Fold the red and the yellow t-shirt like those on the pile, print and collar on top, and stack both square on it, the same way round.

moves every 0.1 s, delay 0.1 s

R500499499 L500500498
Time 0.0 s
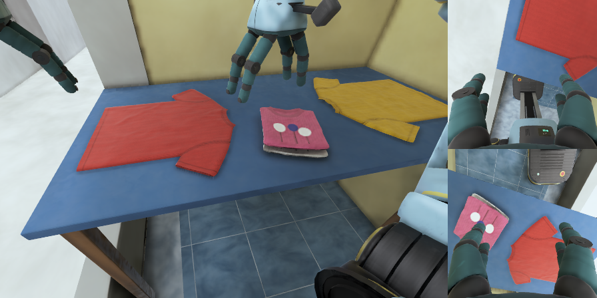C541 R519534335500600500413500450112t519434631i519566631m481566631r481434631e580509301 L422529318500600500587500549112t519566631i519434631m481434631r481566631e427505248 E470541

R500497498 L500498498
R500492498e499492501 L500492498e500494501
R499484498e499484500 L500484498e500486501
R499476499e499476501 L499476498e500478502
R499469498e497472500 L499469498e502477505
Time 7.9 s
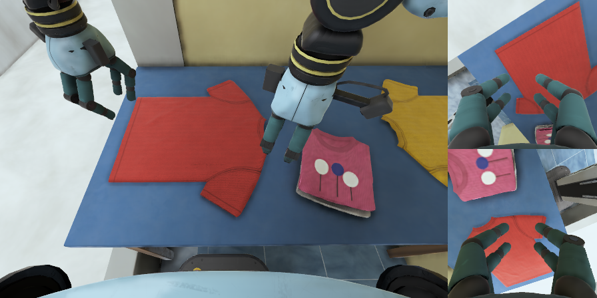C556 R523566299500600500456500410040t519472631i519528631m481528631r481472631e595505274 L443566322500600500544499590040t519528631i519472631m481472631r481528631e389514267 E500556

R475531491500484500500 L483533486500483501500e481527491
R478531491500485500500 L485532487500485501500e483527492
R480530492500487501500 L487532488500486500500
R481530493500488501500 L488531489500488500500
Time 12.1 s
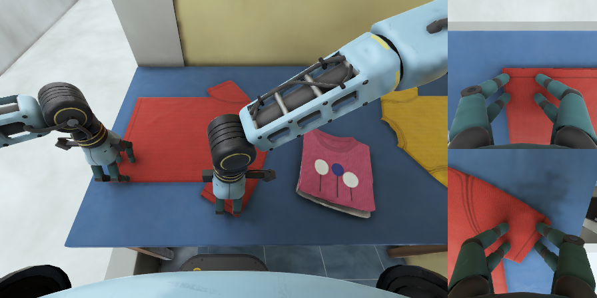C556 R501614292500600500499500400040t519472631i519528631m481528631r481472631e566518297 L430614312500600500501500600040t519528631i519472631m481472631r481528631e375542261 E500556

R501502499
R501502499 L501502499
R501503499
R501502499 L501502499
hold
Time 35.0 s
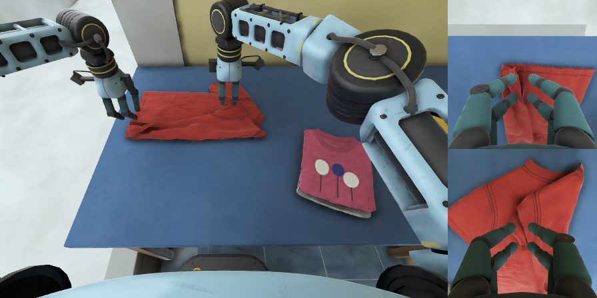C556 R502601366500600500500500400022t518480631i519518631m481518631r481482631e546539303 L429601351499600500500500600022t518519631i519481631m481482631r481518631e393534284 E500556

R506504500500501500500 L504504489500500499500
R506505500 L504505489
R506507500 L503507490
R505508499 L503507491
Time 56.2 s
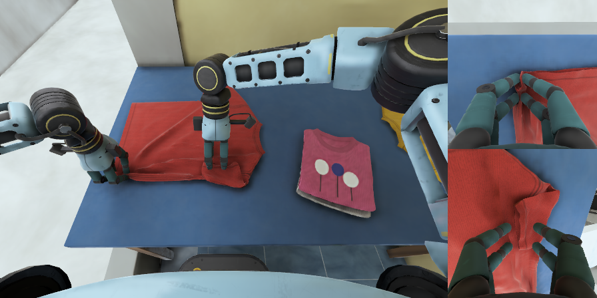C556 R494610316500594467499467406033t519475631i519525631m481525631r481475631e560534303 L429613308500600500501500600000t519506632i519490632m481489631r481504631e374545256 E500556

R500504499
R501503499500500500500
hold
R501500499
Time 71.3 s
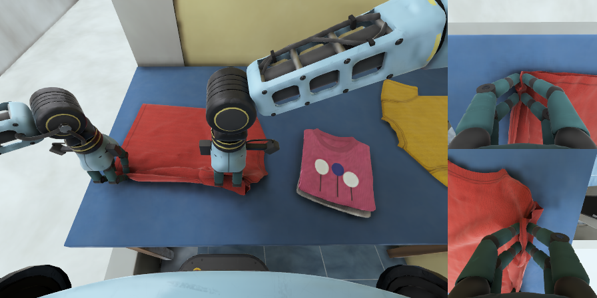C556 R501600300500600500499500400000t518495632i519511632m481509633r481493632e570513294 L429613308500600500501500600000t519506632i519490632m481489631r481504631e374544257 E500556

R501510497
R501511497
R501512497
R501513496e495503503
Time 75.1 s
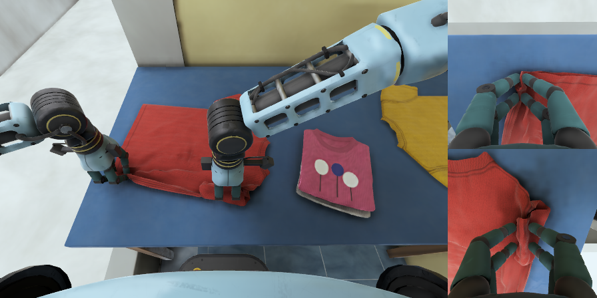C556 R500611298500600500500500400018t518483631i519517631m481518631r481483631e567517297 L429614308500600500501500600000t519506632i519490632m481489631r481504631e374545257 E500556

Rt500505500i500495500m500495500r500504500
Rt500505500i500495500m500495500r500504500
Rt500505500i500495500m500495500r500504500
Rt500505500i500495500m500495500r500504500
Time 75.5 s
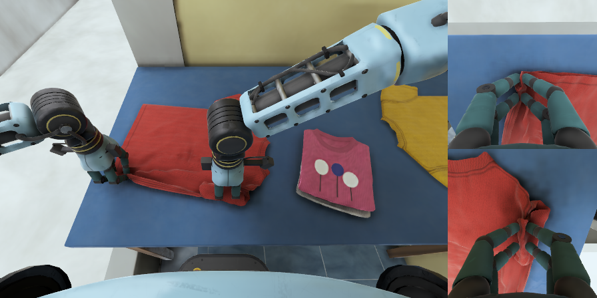C556 R500611298500600500500500400006t518489631i519511631m481512631r481488631e567517297 L429614308500600500501500600000t519506632i519490632m481489631r481504631e374545257 E500556

Rt500505500i500495500m500495500r500504500
Rt500506500i500494500m500495500r500504501
Rt500507499i500493499m500495500r500504500
Rt500503499i500497499m500494500r500505500
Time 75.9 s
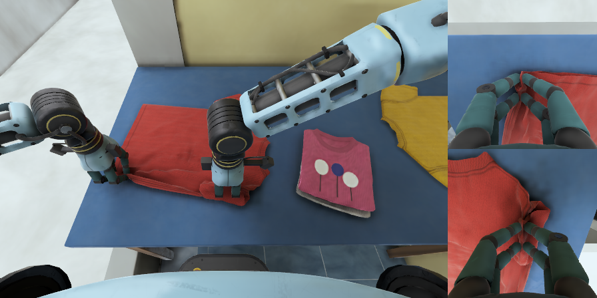C556 R500611298500600500500500400002t518492633i519510633m481508632r481491632e567517297 L429614308500600500501500600000t519506632i519490632m481489631r481504631e374545257 E500556

Rm500492499r500507499
hold
Rt500509496i500488495m500488494r500511495
Rt500520490i500472485m500473483r500527484
Rt500529482i500460471m500461469r500539471
Rt500532478i500457465m500457463r500542465
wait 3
R501498498
R501496497
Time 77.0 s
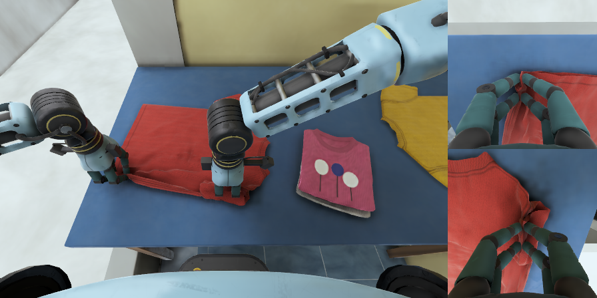C556 R501611298500600500500500400000t518493632i519509632m481507633r481491633e567517297 L429614308500600500501500600000t519506632i519490632m481489631r481504631e374545257 E500556

R501493496
R501492495
R501491495499501500500
R501490495
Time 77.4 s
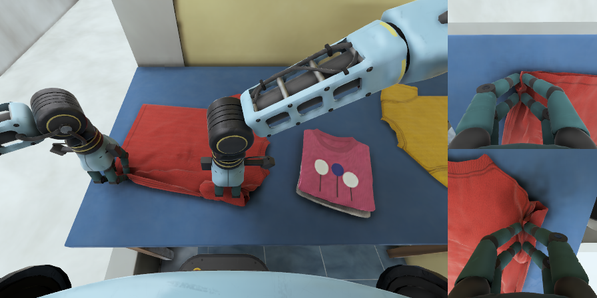C556 R501609297500600500500500400000t518493632i519509632m481507633r481491633e567517297 L429614308500600500501500600000t519506632i519490632m481489631r481504631e374545257 E500556

R501490495
R501491495
R501492495e502494496
R501493496
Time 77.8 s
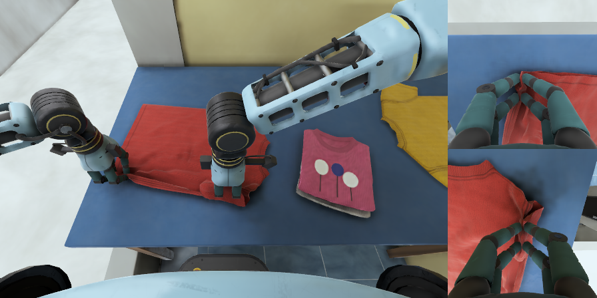C556 R501606296500600499499499400000t518493632i519509632m481507633r481491633e568515296 L429614308500600500501500600000t519506632i519490632m481489631r481504631e374545257 E500556

R501495497
hold
hold
hold
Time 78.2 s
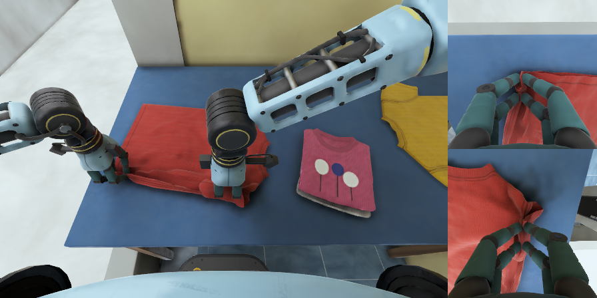C556 R501604295500600499499499400000t518493632i519509632m481507633r481491633e568514295 L429613308500600500501500600000t519506632i519490632m481489631r481504631e374545257 E500556

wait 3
R501502499
R501505499
R501508500
R501509500501500501500
R501510500
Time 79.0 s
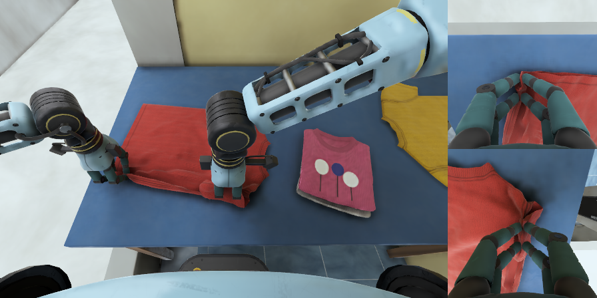C556 R501606295500600499499499400000t518493632i519509632m481507633r481491633e568514295 L429613308500600500501500600000t519506632i519490632m481489631r481504631e374545257 E500556

R501510499
R501510499
R501508500
R500505500
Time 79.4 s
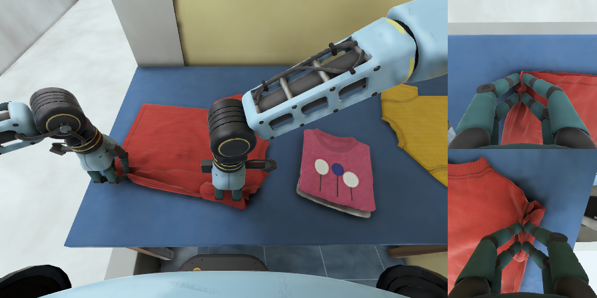C556 R501609295500600500499500400000t518493632i519509632m481507633r481491633e567516296 L429613308500600500501500600000t519506632i519490632m481489631r481504631e374545257 E500556

hold
hold
R501500499
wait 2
R501498499t500531479i500457466m500458464r500542466
R501497499t500523485i500466476m500467475r500533476
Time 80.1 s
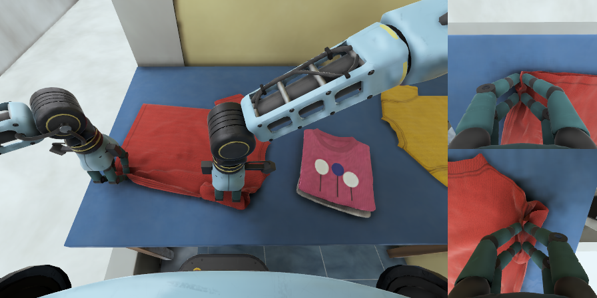C556 R501610295499600500499500400000t518493632i519509632m481507633r481491633e567516297 L429613308500600500501500600000t519506632i519490632m481489631r481504631e374545257 E500556

R501495499t500503495i500490492m500491491r500510492
R500495500500499499500t500487499i500510499m500513498r500489498
R500493500t500484500i500515500m500517499r500485499
R499493500t500484501i500518501m500519500r500482501
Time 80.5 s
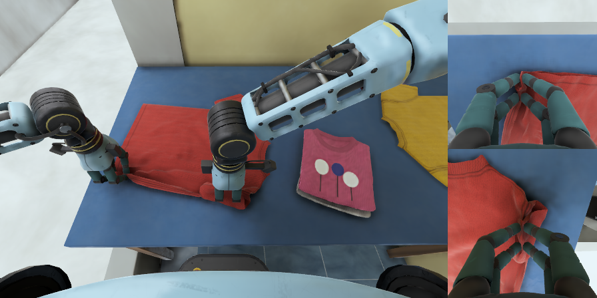C556 R501609296500600500499500400003t518490630i519509630m481508630r481491630e567516296 L429613308500600500501500600000t519506632i519490632m481489631r481504631e374545257 E500556

R497492500t500493500i500509500m500510500r500491500e497495498
R493492501t500499500i500503500m500503500r500497500
R487492501m500499500
R483493501
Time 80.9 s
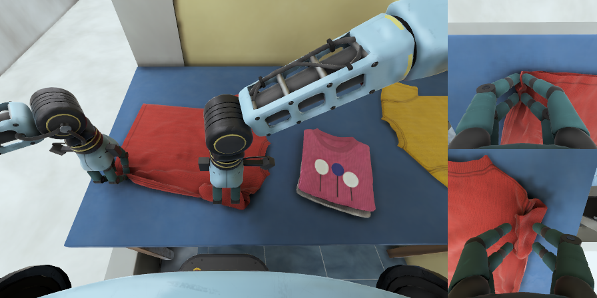C556 R499607296500600500500500400032t518476631i519524631m481524631r481476631e566515296 L429613308500600500501500600000t519506632i519490632m481489631r481504631e374545257 E500556

R482493502r500501500
R484494502
R489496501
hold
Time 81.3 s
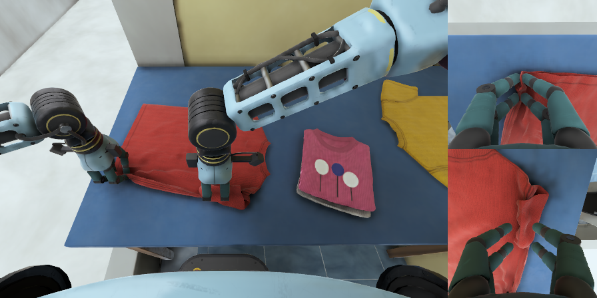C556 R494605297501600500500500400031t518477631i519524631m481523631r481477631e562515296 L429614308500600500501500600000t519506632i519490632m481489631r481504631e374545257 E500556

hold
hold
hold
R496500499t500498500i500501500m500502500r500498500
R491502498501500501500
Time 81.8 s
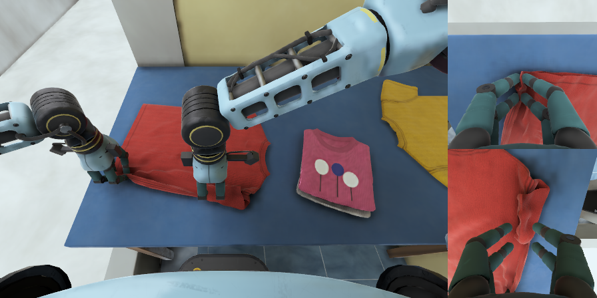C556 R492604297501600500500500400031t518477631i519524631m481523631r481477631e561516297 L429614308500600500501500600000t519506632i519490632m481489631r481504631e374545257 E500556

R487503498
R485504498i500501500
R486505498500501501500e484503501
R487507497
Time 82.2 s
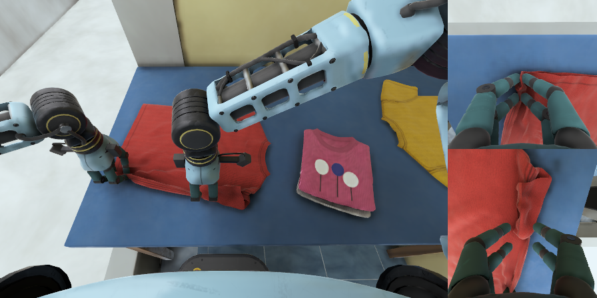C556 R488606297500600501500501400034t518475631i519525631m481525631r481475631e557517297 L429614308500600500501500600000t519506632i519490632m481489631r481504631e374545257 E500556

R491508498
R494509498
R497510499
R499510499
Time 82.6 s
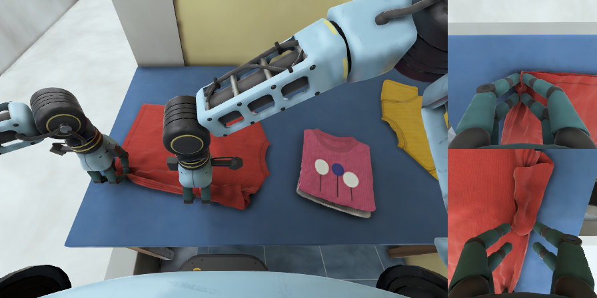C556 R484608296500600500499500400034t518475631i519525631m481525631r481475631e553518298 L429613308500600500501500600000t519506632i519490632m481489631r481504631e374544257 E500556

R500510499
R500508499
R500505499
hold
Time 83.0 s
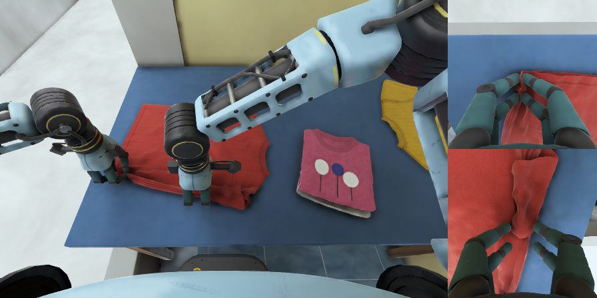C556 R484612296499600500499500400034t518475631i519525631m481525631r481475631e551519298 L429613308500600500501500600000t519506632i519490632m481489631r481504631e374544257 E500556

hold
hold
Rt500506500i500495500m500496500r500504500
R501500499
Rt500506500i500495500m500496500r500504500
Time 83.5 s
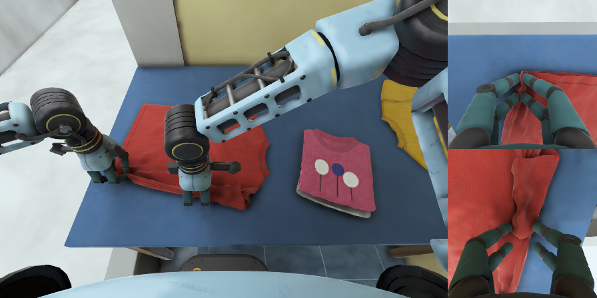C556 R484612296499600500499500400029t518478631i519523631m481524631r481477631e551520299 L429613308500600500501500600000t519506632i519490632m481489631r481504631e374544257 E500556

Rt500506500i500495500m500496500r500504500
Rt500506500i500495500m500496500r500504500
Rt500506500i500495500m500496500r500504500
Rt500506500i500495500m500496501r500504501
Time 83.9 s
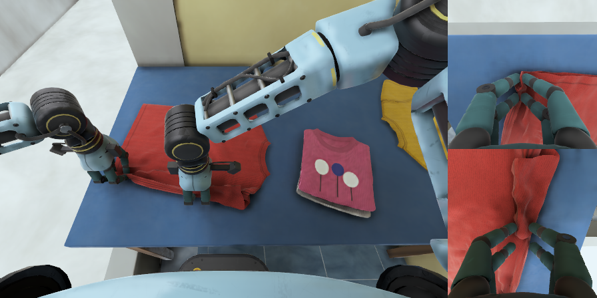C556 R484612296499600500499500400016t518485631i519517631m481519631r481481631e551520299 L429613308500600500501500600000t519506632i519490632m481489631r481504631e374544257 E500556

Rt500506500i500495500m500496501r500504501
Rt500506500i500495500m500495500r500505500
Rt500506500i500495500m500494500r500506500
Rt500506500i500495500m500494500r500506500
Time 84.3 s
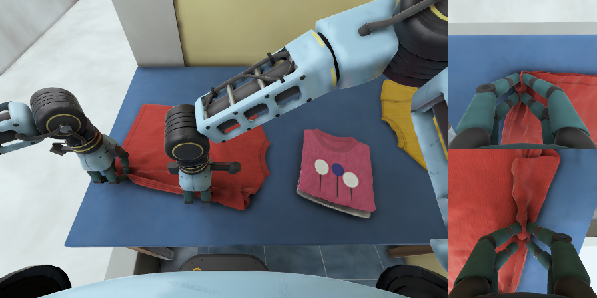C556 R484612296499600500499500400003t518492632i519512631m481514631r481486631e551520299 L429613308500600500501500600000t519506632i519490632m481489631r481504631e374544257 E500556

Rt500506500i500494500m500495500r500506500
Rt500507499i500493499m500494500r500506500
Rt500504499i500497499m500494500r500506500
Rt500503498m500494500r500506500
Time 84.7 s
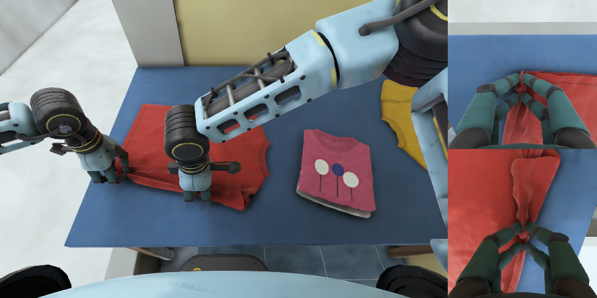C556 R484612296499600500499500400001t518494633i519512633m481508632r481493632e551520299 L429613308500600500501500600000t519506632i519490632m481489631r481504631e374544257 E500556

Rm500493499r500507499
Rt500509496i500488495m500491496r500509496
Rt500520490i500472485m500475485r500524485
Rt500529481i500460472m500463471r500536471
Rt500532478i500456466m500461466r500539466
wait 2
R501495497
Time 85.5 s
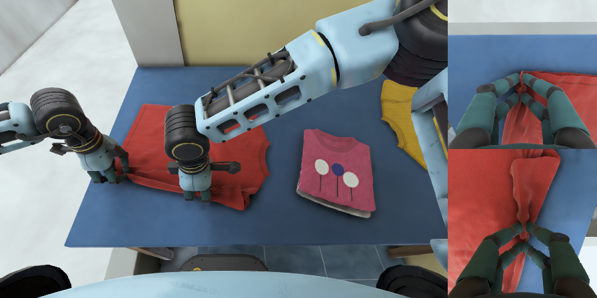C556 R484612296499600500499500400000t518496632i519511632m481505631r481496631e551520299 L429613308500600500501500600000t519506632i519490632m481489631r481504631e374544257 E500556

R501491495
R501487493
R502485491500500499500
R502486489e501490495
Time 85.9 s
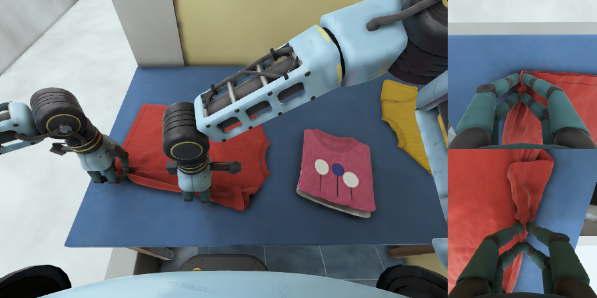C556 R484609295499600500499500400000t518496632i519512632m481505631r481496631e552519298 L429613308500600500501500600000t519506632i519490632m481489631r481504631e374544257 E500556

R502488487
R502492486
R503496485
R504499484
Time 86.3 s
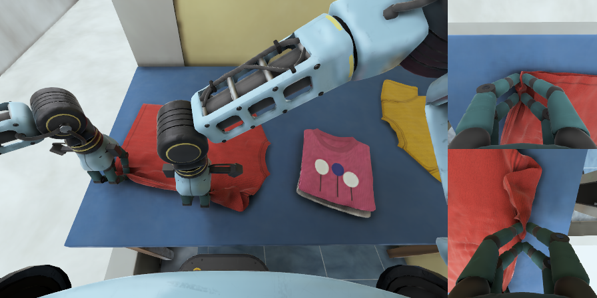C556 R484606291500600500499500400000t518496632i519512632m481505631r481496631e552516297 L429613308500600500501500600000t519506632i519490632m481489631r481504631e374544257 E500556

R503500485
R503500486
R502499488
R502499491
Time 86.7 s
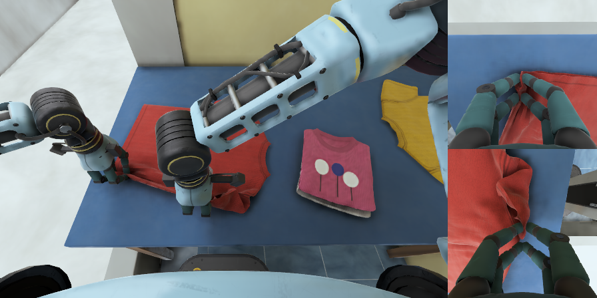C556 R485606286500600500499500400000t518496632i519512632m481505631r481496631e552515296 L429613308500600500501500600000t519506632i519490632m481489631r481504631e374544257 E500556

hold
hold
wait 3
R501502498t500531478m500462467r500538467
R501504497t500522485i500465477m500471478r500529478
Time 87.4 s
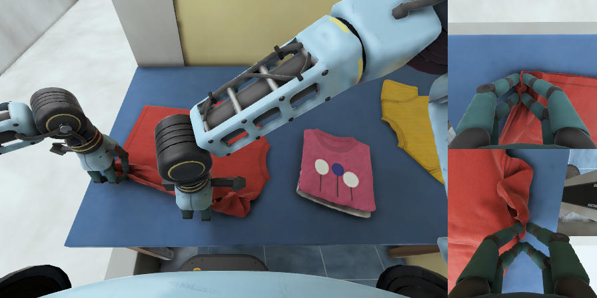C556 R485605285500600500499500400000t518496632i519512632m481505631r481496631e552514296 L429613308500600500501500600000t519506632i519490632m481489631r481504631e374544257 E500556

R501505496t500501495i500488492m500494493r500505493
R501505496t500484498i500508498m500515499r500485499
Rt500482499i500513499m500517500r500482500
R501501497t501482501i500517501m500516502r500484502
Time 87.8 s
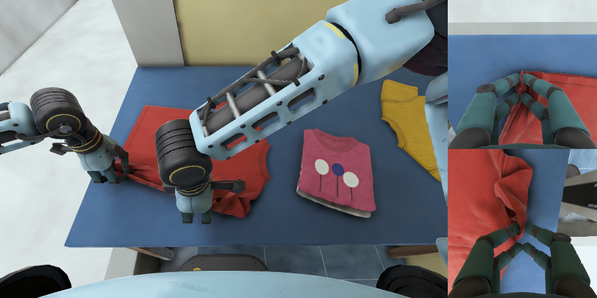C556 R485607284500600500499500400009t518487630i519512630m481510630r481490630e551515296 L429613308500600500501500600000t519506632i519490632m481489631r481504631e374544257 E500556

R501496498t500492501i500509501m500509501
R502491499t500499500e504495498
R502486500t500502500i500499500e507493497
R503483501i500499500e509493497
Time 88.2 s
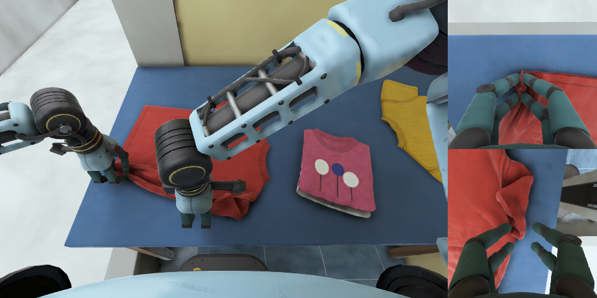C556 R485606284500600500499500400032t518476631i519524631m481523631r481478631e551514296 L429613308500600500501500600000t519506632i519490632m481489631r481504631e374545257 E500556

R506484503e512494497
R510485505e516495498
R515489507e520496499
R519491509e523497499
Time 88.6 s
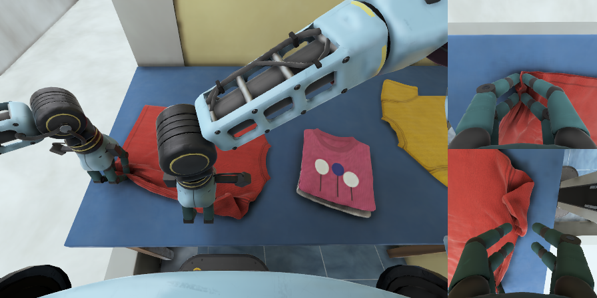C556 R488600285500600500499500400030t519477631i519523631m481523631r481477631e555512295 L429613308500600500501500600000t519506632i519490632m481489631r481504631e374544257 E500556

R520493510e523498499
R520494509e522499498
R514496506500499500500e515500499
R508498503e508500499
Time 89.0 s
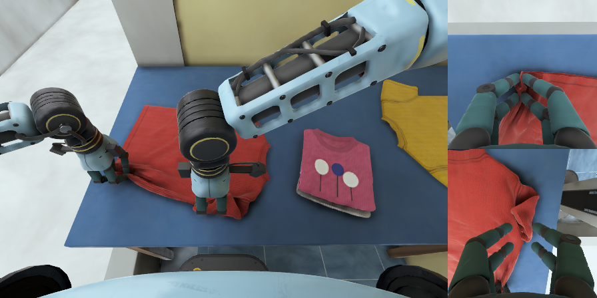C556 R494598288500600500499500400030t519477631i519523631m481523631r481477631e562511294 L429613308500600500501500600000t519506632i519490632m481489631r481504631e374544257 E500556

hold
hold
hold
R502503499500496500500t500497500i500503500m500503500r500497500
R503506500500491500500
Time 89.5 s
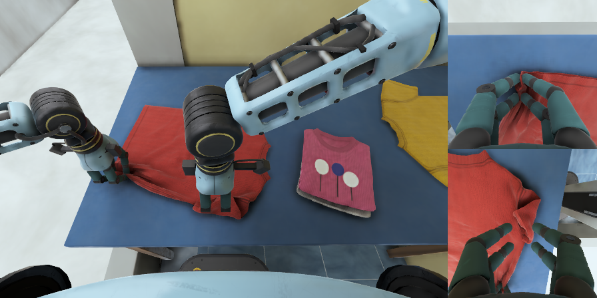C556 R495598289500600500500500400030t519477631i519523631m481523631r481477631e564511294 L429613308500600500501500600000t519506632i519490632m481489631r481504631e374544257 E500556

R504509500500487500500r500497500
R504511501500484500500
R504513500500483500500
R504514500500484500500
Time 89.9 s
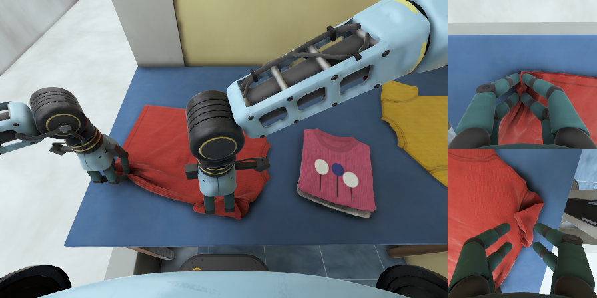C556 R495601289500600500512500401036t519474631i519526631m481526631r481474631e565513295 L429613308500600500501500600000t519506632i519490632m481489631r481504631e374544257 E500556

R503514500500486500500e498507504
R503513500500489500500
R502513499500491500500
R501513499500493500500
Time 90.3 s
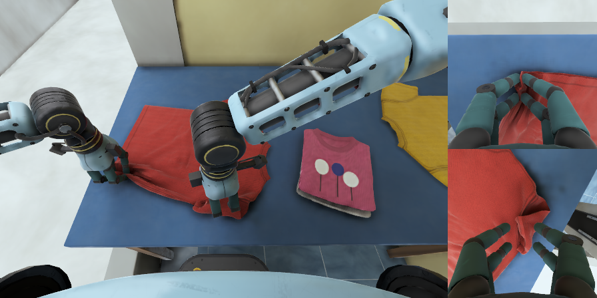C556 R496605290500600500529499404036t519474631i519526631m481526631r481474631e564516297 L429613308500600500501500600000t519506632i519490632m481489631r481504631e374544257 E500556

R501512499
R501510499501497500500
R501508498501498501500
R501506498
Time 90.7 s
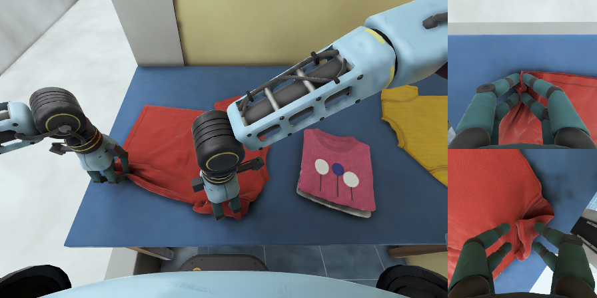C556 R496609290501600500535499406036t519474631i519526631m481526631r481474631e563518298 L429613308500600500501500600000t519506632i519490632m481489631r481504631e374544257 E500556

R501504498
hold
hold
hold
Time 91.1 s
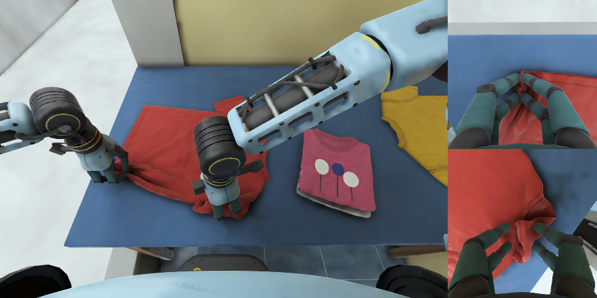C556 R496611289500600500536500407036t519474631i519526631m481526631r481474631e563519298 L429613308500600500501500600000t519506632i519490632m481489631r481504631e374544257 E500556

Rt500505500i500495500m500495500r500506500
hold
Rt500505500m500495500
Rt500505500i500495500m500495500r500506500
Rt500505500i500495500m500495500r500506500
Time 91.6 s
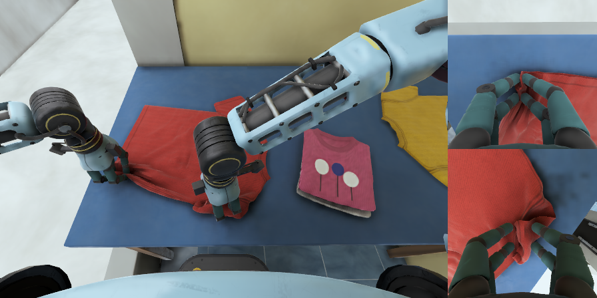C556 R497611289500600500536500407027t519479631i519522631m481522631r481479631e563519298 L429613308500600500501500600000t519506632i519490632m481489631r481504631e374544257 E500556

Rt500505500m500495500r500506500
Rt500505500i500495500m500495500r500506500
Rt500505500i500495500m500495500r500506500
Rt500505500m500495500r500506500
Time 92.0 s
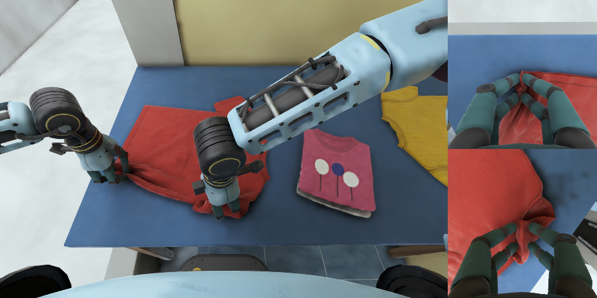C556 R497611289500600500536500407016t519485631i519517631m481516631r481486631e563519298 L429613308500600500501500600000t519506632i519490632m481489631r481504631e374544257 E500556

Rt500505500i500495500m500495500r500506500
Rt500505500i500495500m500495500r500506500
Rt500505500i500495500m500495500r500506500
Rt500505500i500495500m500495500r500506500
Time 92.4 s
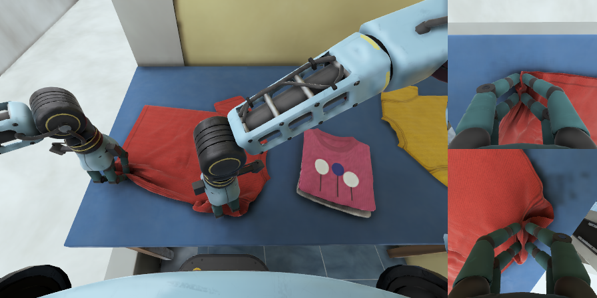C556 R497611289500600500536500407004t519491631i519511631m481511631r481492632e563519298 L429613308500600500501500600000t519506632i519490632m481489631r481504631e374544257 E500556

Rt500505500i500495500m500493499r500507499
Rt500506500i500494500m500492499
Rt500507499i500492499m500496498r500504498
Rt500509496i500487495m500486494r500514494
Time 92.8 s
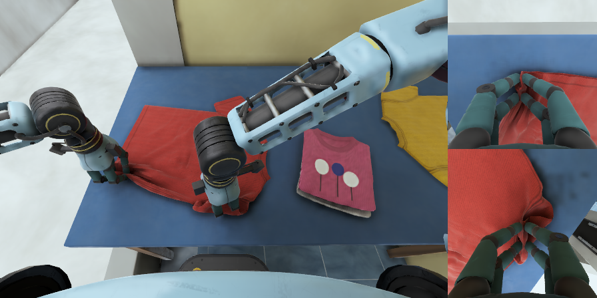C556 R497611289500600500536500407001t519493633i519511633m481511633r481493633e563519298 L429613308500600500501500600000t519506632i519490632m481489631r481504631e374544257 E500556

Rt500520489i500470483m500470483r500531482
Rt500529480i500458468m500458469r500542467
Rt500531477i500456464m500455464r500544462
hold
Rt500531478
Ri500457465
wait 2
R501496498500501500500
R501492496500502500500
R502488494500504500500
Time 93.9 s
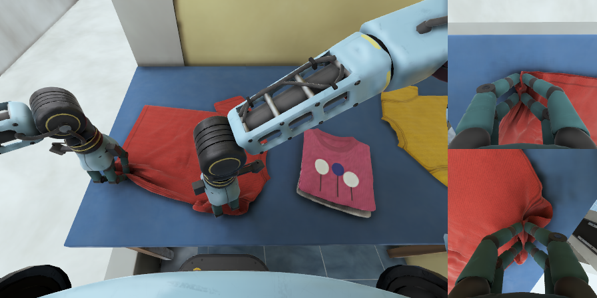C556 R497611289500600500536500407000t518494632i519509633m481510633r481494633e563519298 L429613308500600500501500600000t519506632i519490632m481489631r481504631e374544257 E500556

R502486492500506500500
R502485490500507499500e502489495
R502485490500508499500e502488494
R503486489500509500500e502489494
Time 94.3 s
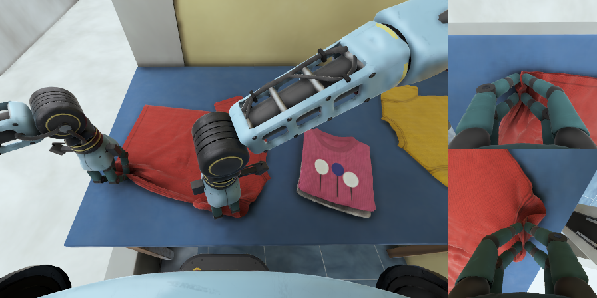C556 R497606287500600500530500404000t518494632i519509633m481510633r481494633e564516297 L429613308500600500501500600000t519506632i519490632m481489631r481504631e374545257 E500556

R503487489499511500500e503491494
R503489489499511500500
R503491490499511500500
R503493491500510500500
